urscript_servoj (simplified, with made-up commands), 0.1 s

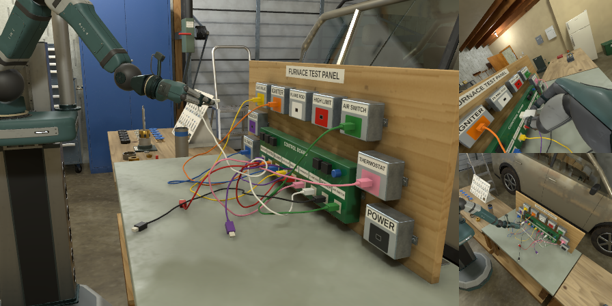R joints -52 30 109 -32 78, 456 564 270, -1 94 -35, 100 1 -2, 6, tips 15 31 124, 16 59 126, 7 45 62. Torso joints 658. Base. Camera 1500 284 395, -92 30 -24, 31 95 0
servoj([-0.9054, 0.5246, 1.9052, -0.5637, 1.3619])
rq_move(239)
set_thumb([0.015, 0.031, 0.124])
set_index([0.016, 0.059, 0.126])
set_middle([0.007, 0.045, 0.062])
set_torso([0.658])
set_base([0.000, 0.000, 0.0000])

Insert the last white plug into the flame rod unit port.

servoj([-0.8994, 0.5644, 1.8394, -0.5369, 1.3626])
rq_move(255)
set_thumb([0.016, 0.041, 0.123])
set_index([0.017, 0.049, 0.123])
set_base([0.000, 0.000, -0.0004])
